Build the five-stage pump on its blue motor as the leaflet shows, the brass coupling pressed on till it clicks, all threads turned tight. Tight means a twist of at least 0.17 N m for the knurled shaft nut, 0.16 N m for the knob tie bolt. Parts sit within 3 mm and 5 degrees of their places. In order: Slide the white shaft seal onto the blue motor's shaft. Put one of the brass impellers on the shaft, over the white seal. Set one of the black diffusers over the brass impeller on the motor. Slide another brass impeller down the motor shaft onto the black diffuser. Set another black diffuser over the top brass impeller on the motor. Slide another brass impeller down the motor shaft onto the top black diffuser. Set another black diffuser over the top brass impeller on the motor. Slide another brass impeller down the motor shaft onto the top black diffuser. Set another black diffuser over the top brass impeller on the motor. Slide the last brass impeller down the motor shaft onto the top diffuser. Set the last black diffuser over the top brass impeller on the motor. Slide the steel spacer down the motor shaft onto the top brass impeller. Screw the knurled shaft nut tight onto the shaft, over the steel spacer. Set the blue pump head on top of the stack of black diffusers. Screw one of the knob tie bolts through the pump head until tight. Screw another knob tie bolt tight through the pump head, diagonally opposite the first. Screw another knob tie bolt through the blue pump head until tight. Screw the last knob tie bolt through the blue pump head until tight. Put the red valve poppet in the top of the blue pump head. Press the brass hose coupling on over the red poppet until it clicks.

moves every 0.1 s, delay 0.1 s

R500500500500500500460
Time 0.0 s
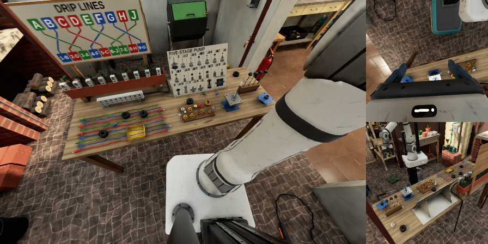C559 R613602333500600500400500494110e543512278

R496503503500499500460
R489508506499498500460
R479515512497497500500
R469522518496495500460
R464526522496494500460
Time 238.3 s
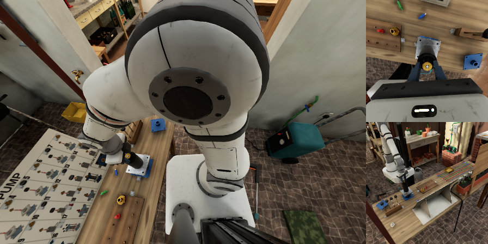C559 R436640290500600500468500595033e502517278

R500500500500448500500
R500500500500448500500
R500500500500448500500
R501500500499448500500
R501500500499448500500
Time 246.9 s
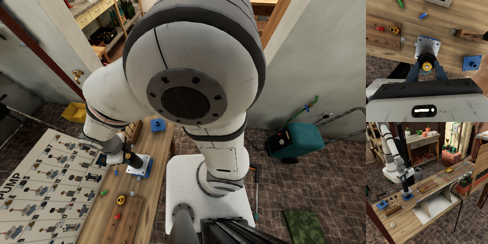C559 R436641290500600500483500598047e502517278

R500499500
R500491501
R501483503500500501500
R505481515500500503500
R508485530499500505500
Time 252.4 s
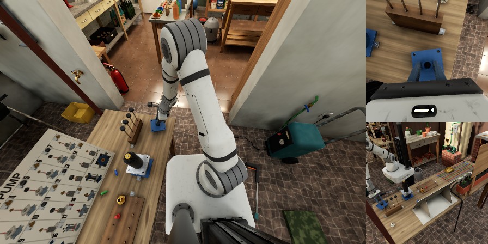C559 R453680361455589492483500599027e499541333

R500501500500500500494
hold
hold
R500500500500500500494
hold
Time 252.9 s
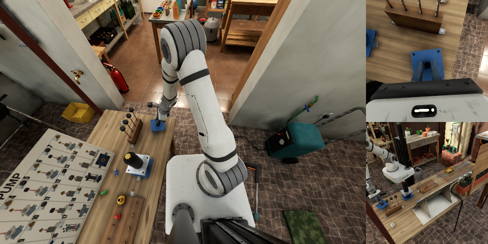C559 R453680361455589492483500598016e499542333

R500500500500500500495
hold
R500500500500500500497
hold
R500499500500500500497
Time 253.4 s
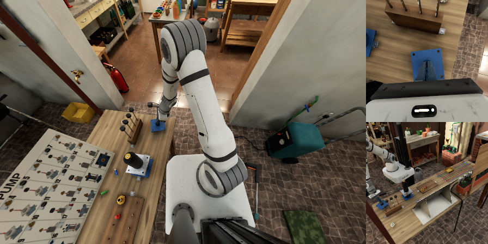C559 R453680361455589492483500598003e499542333

R500499500500500500540
R500500500500500500540
R500500500500500500540
R500500500500500500540
R500500499500500500536
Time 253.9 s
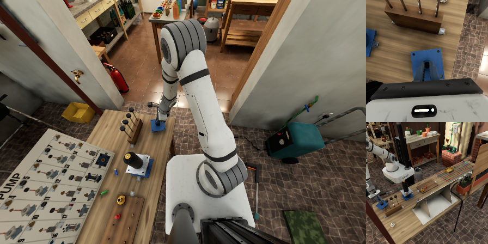C559 R453680361455589492483500599021e499542333

hold
hold
hold
hold
hold
R500503500
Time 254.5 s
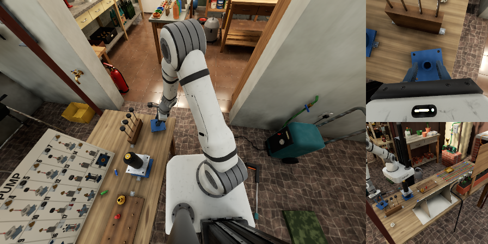C559 R453680360455589492483500598048e499542333

R500509500
R500513500
R500513500
R500509500
hold
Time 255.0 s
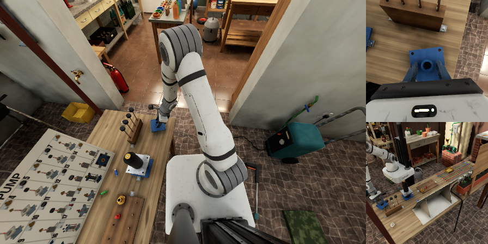C559 R453685360455589492483500598048e497545336

hold
R500500500
hold
R500500500500500500460
R500499500500500500460
R500500500500500500460
R500500500500500500460
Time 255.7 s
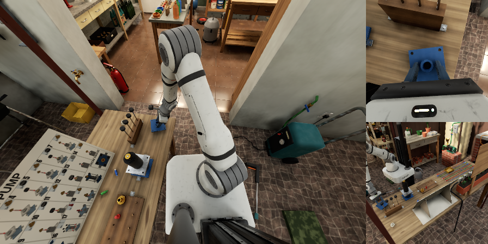C559 R453686360455589492483500598035e497546337

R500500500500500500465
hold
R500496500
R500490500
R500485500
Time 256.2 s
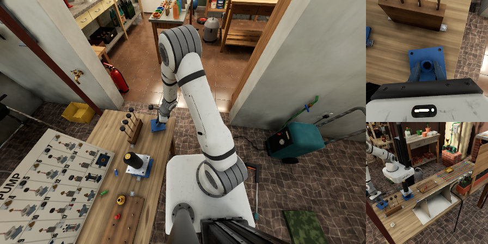C559 R453685360456589492483500599031e497546336

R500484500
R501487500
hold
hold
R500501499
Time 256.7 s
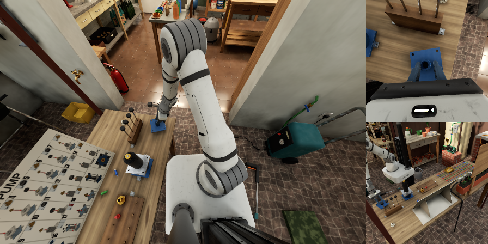C559 R453679361455589492483500599033e499541333

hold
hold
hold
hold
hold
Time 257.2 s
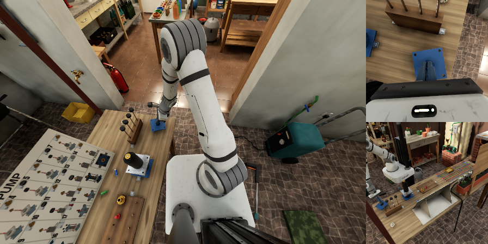C559 R453680360455589492483500598000e499541333

R500500500500500500540
R500500500500500500540
R500500500500500500540
R500499500500500500540
R500499500500500500533
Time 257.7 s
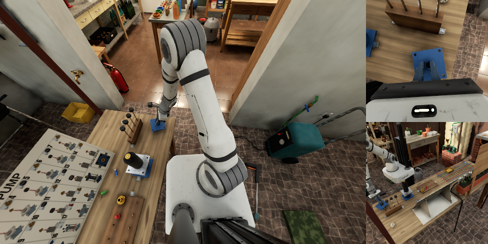C559 R453680360455589492483500599024e499541333

hold
hold
hold
R500501500
R500503501500498500500
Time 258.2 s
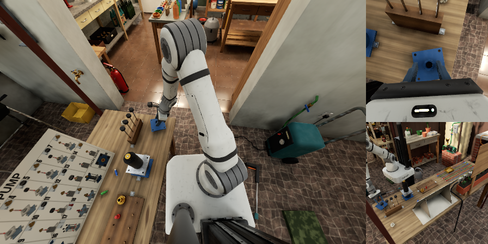C559 R453680361455589492483500598048e499541333

R500506503500497500500
R500510504500497500500
R499513503500498500500
R499512501
R500509500
